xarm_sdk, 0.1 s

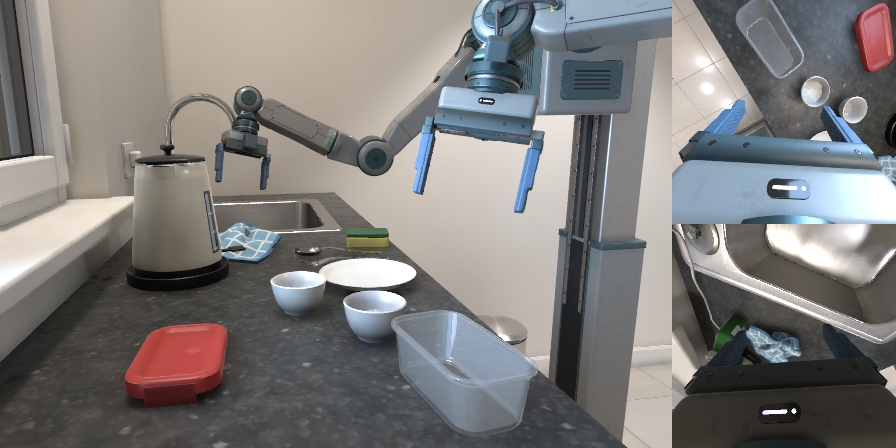R 722 -247 132, 11 32 -94, -90 -38 -23, 110. L 433 475 192, 27 17 -95, 83 -53 14, 110. Camera 686 1044 279, -15 -97 -20, -99 16 -1
right.set_servo_cartesian([722.3, -247.0, 131.7, -166.1, 13.9, -63.8])
right.set_gripper_position(850)
left.set_servo_cartesian([433.1, 475.3, 192.0, 171.8, -16.6, 59.8])
left.set_gripper_position(850)

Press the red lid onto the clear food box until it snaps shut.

right.set_servo_cartesian([721.9, -247.8, 124.7, -165.9, 13.9, -63.8])
left.set_servo_cartesian([433.2, 475.5, 183.9, 171.7, -16.7, 59.8])
